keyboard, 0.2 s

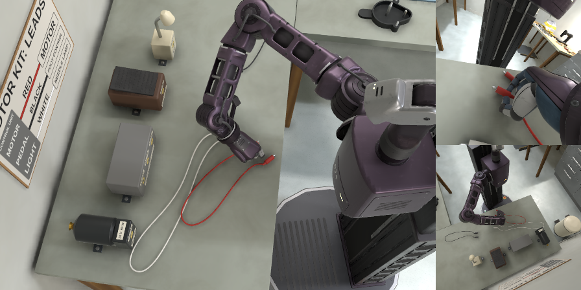R 64 1251 550, 15 97 19, 76 1 -65, 3, tips 15 27 90, 16 47 91, 5 37 54, -8 33 49, -18 33 45. Base. Camera 2079, -2 91 41, 100 3 0

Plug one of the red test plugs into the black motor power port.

> a7 r14 s11 k1 q7 j4 x2 thumb -1 -3 2 index -1 2 2 ring 0 1 -1 little 0 1 -1
